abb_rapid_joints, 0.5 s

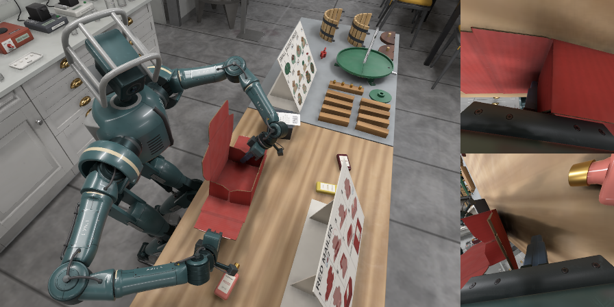R joints 48 82 -59 107 -49 62 14, 396 -273 812, 8 76 -64, -7 -64 -77, 0. L joints 103 18 -122 75 -38 87 31, 423 87 803, -57 -13 -81, -11 -97 23, 2. Torso joints 249. Base. Camera 509 -668 1706, -12 65 -75, 98 19 0
T_ROB_R: MoveAbsJ [48.3,82.2,-59.0,107.1,-49.3,61.8,13.9], vmax, fine, tool0;
T_ROB_R: g_MoveTo 0.0;
T_ROB_L: MoveAbsJ [103.0,18.3,-122.1,74.8,-38.4,87.0,30.9], vmax, fine, tool0;
T_ROB_L: g_MoveTo 2.5;
Set_torso [248.6];
Set_base [0.0,0.0,0.0];

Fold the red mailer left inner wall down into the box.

T_ROB_R: MoveAbsJ [45.7,90.6,-58.7,114.3,-38.1,58.4,8.2], vmax, fine, tool0;
T_ROB_R: g_MoveTo 21.0;
T_ROB_L: MoveAbsJ [104.5,11.4,-125.3,72.2,-40.4,90.9,38.2], vmax, fine, tool0;
T_ROB_L: g_MoveTo 0.0;
Set_base [-0.1,0.0,0.0];
